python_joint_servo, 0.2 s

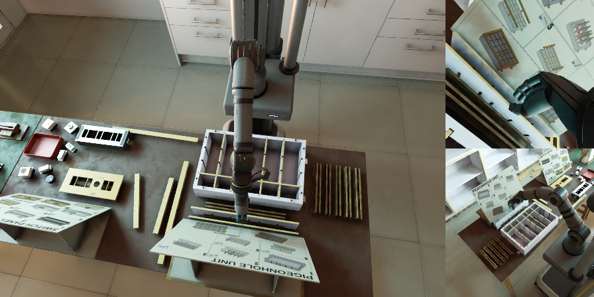R joints 0 36 5 89 -14 19 15, 618 47 112, -1 0 -100, 100 0 -1, 14, tips 13 26 104, 18 53 105, 3 53 105. Torso joints 543. Base. Camera 877 96 1079, -45 -15 -88, -17 98 -8
arm.servo_j([-0.008, 0.627, 0.085, 1.551, -0.252, 0.339, 0.269])
arm.gripper.move(0.014)
arm.move_thumb(0.013, 0.026, 0.104)
arm.move_index(0.018, 0.053, 0.105)
arm.move_middle(0.003, 0.053, 0.105)
torso.move(0.543)
base.move(0.000, 0.000, 0.000)

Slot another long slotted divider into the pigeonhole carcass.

arm.servo_j([-0.014, 0.634, 0.077, 1.549, -0.254, 0.327, 0.273])
arm.move_thumb(0.012, 0.025, 0.104)
